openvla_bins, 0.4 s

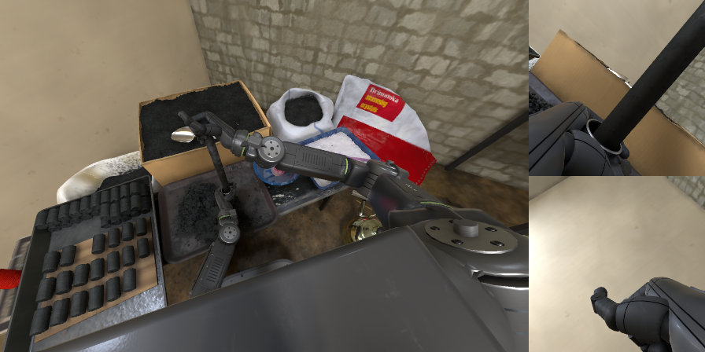R -181 -95 385, -91 30 -27, -35 -92 15, 0, tips 51 56 84, 17 35 53, 5 32 56, -8 26 53, -19 22 62. L -124 31 686, 44 -68 58, 89 41 -20, 0, tips 12 -32 102, 17 -45 104, 3 -42 103, -10 -42 102, -25 -50 92. Base. Camera 682, 0 -55 -84

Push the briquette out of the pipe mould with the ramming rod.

99 103 130 128 128 128 0 128 128 128 128 128 128 128 128 128 128 128 128 128 128 128 99 106 135 128 128 128 0 128 128 128 128 128 128 128 128 128 128 128 128 128 128 128 128 128 128
